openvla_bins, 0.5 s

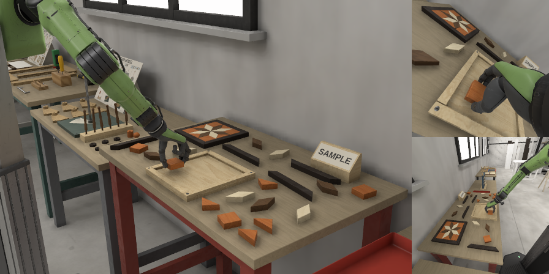R -110 86 1625, 3 95 32, 83 -20 52, 47, tips 15 15 124, 24 78 126, 6 78 125, -10 43 56. Base. Camera 683, -4 -94 -34

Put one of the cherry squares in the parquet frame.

128 141 133 132 129 126 86 128 128 128 128 128 128 128 128 128 128 128 128 128 128 128
